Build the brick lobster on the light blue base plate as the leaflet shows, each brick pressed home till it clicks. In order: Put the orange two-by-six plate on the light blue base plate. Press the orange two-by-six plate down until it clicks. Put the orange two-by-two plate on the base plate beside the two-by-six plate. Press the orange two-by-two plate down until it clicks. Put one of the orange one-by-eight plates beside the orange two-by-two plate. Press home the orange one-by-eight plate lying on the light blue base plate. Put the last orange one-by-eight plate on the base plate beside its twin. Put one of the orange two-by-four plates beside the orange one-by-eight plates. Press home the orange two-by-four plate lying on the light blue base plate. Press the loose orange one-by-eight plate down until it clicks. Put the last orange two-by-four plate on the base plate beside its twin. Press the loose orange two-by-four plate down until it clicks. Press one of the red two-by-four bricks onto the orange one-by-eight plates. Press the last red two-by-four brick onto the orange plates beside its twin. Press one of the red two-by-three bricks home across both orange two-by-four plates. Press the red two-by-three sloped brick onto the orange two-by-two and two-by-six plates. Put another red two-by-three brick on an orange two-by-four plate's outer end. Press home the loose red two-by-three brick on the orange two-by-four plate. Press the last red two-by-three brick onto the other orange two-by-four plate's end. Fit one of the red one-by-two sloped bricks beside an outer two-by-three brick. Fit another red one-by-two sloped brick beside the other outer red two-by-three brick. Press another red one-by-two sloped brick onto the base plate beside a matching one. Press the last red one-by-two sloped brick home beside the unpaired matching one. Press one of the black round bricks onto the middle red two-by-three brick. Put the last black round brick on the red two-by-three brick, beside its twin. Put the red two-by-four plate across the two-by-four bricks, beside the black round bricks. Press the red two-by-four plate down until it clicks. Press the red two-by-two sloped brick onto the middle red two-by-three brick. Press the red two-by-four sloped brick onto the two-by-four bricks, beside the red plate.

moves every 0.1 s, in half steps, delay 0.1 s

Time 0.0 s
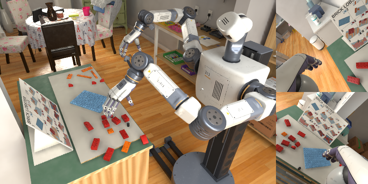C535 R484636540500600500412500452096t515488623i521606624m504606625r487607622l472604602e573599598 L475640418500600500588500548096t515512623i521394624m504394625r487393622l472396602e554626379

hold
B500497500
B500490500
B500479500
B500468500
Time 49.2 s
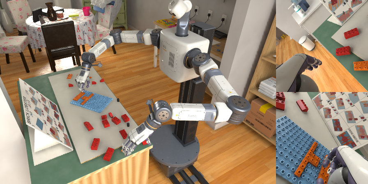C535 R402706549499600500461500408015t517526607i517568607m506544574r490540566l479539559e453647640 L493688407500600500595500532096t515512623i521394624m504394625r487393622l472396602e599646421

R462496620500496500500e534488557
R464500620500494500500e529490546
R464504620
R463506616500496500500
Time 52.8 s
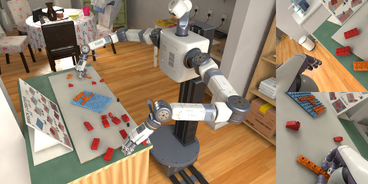C535 R385719607500600500467500405004t518533606i518560607m506544572r490540564l479539557e464650656 L493688407500600500595500532096t515512623i521394624m504394625r487393622l472396602e599646421

R500470500m500500497l500500498
R500462500m500500497r500500497l500500498
R502468499i501494497m500500497l500500498
R500482500m500500497r499500497l500501498
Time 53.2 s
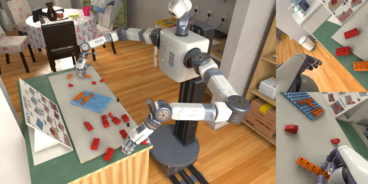C535 R385714607500600500467500405004t518533606i519559608m506544568r491540560l479540554e464647657 L493688407500600500595500532096t515512623i521394624m504394625r487393622l472396602e599646421

hold
Rm500500497r500501498l500501498
hold
R501498498
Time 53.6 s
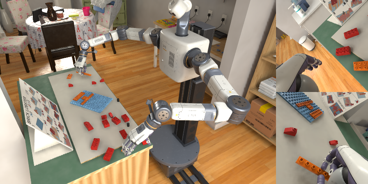C535 R385712607500600500467500405004t518533606i519559608m506544564r490541557l478541552e464647657 L493688407500600500595500532096t515512623i521394624m504394625r487393622l472396602e599646421

R505490486500492500500m500501499r500501499l500501499
R511480470500482500500
R523478440499464498500
R532480413501448496500r499502499
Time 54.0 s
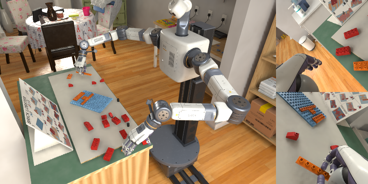C535 R386709603500600500476500403004t518533606i519559608m506545563r490542556l478542551e463647657 L493688407500600500595500532096t515512623i521394624m504394625r487393622l472396602e599646421

R538486395501438496500e458506437
R540490388501436496500e455506425
R542494387501436496500e457508416
R545498389501436496500e459508408
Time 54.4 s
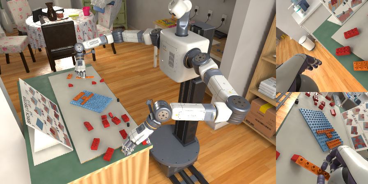C535 R395706580503600501521501402004t518533606i519559608m506545563r490543555l478542550e455648645 L493688407500600500595500532096t515512623i521394624m504394625r487393622l472396602e599646421

R543500391501438496500
R543502389501438496500
R542504387503440497500
R543506389503442497500
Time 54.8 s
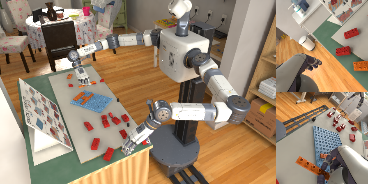C535 R404707556504600504563500423004t518533606i519559608m506545563r490543555l478542550e447650623 L493688407500600500595500532096t515512623i521394624m504394625r487393622l472396602e599646421

R542510393501446498500e492500372
R539514400501454498500e502498375
R530516419502468499500
R525522437502478499500
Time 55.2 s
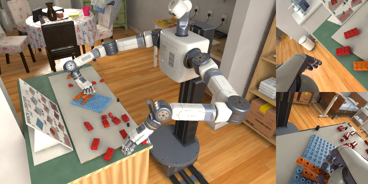C535 R412709534504600507587500451004t518533606i519559608m506545563r490543555l478542550e445651596 L493688407500600500595500532096t515512623i521394624m504394625r487393622l472396602e599646421

R515524463
R508524483
R501516496
hold
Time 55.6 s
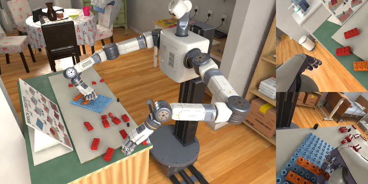C535 R415714527504600508590500456004t518533606i519559608m506545563r490543555l478542550e447653584 L493688407500600500595500532096t515512623i521394624m504394625r487393622l472396602e599646421

hold
hold
R502502499
R502506499
R502508499
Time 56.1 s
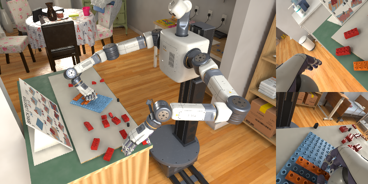C535 R415714527504600508590500456004t518533606i519559608m506545563r490543555l478542550e447653584 L493688407500600500595500532096t515512623i521394624m504394625r487393622l472396602e599646421

R500506500
R500504500
R500504500
hold
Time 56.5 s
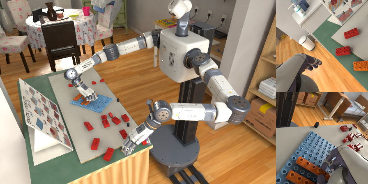C535 R415716527504600508590500456004t518533606i519559608m506545563r490543555l478542550e447654583 L493688407500600500595500532096t515512623i521394624m504394625r487393622l472396602e599646421

R500502500
hold
R500500500500498500500
hold
hold
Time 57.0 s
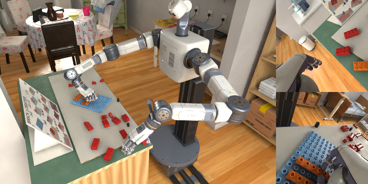C535 R415716527504600508590500457004t518533606i519559608m506545563r490543555l478542550e447654583 L493688407500600500595500532096t515512623i521394624m504394625r487393622l472396602e599646421

Rt500504499i500495498
R500498500t500501499i500498499
R500496500t500499500i500501500
R500494500t500497500i500503500
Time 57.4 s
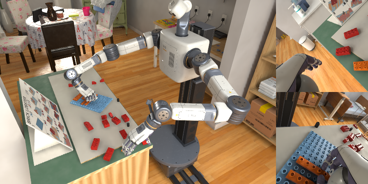C535 R415716527504600508590500457004t518533606i518560608m506545563r490543555l478542550e447654583 L493688407500600500595500532096t515512623i521394624m504394625r487393622l472396602e599646421

R500488500500502500500t500496500i500504500
R500482500500506500500t500498500m500499503r500499502l500499501
R498484501498524501500m500499507r501496504l501498505
R499490502497546503500m500498507r500499505l500499504
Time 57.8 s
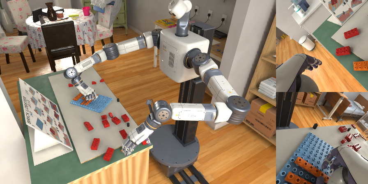C535 R415713527504600507589500454009t518530606i518563608m506544565r490542557l478541551e447653585 L493688407500600500595500532096t515512623i521394624m504394625r487393622l472396602e599646421

R499496504497568503500m500500506r500499503l500500504e489504606
R499498504497584503500m500500505r500501504l500499504
R501500502497592503500i499500500r500500504
R501500502495592503500l501499503e508494608
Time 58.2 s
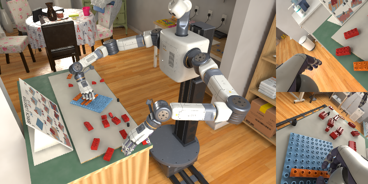C535 R414712527504600504553501415009t518530606i518564608m506543573r490541562l478540557e445654604 L493688407500600500595500532096t515512623i521394624m504394625r487393622l472396602e599646421

R501500502495588505500r500500502
R501500502497582505500
R502502499499574504500r500499501
R500502500499568504500r500499501
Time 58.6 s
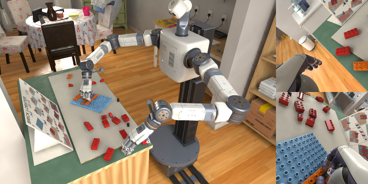C535 R414712528502600501494501400009t518530606i518564608m506543574r490541565l479539559e447651623 L493688407500600500595500532096t515512623i521394624m504394625r487393622l472396602e599646421

R500502500499554502500
R500502500499536502500
R500508500500520500500e501496502
R500514500e499500498
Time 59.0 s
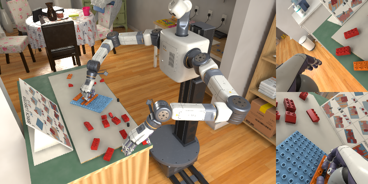C535 R414713527500600500460500408009t518530606i518564608m506543574r490540566l479539559e448648627 L493688407500600500595500532096t515512623i521394624m504394625r487393622l472396602e599646421

R500520500e499504496
R500524500
R501532502i500501501
R501540502
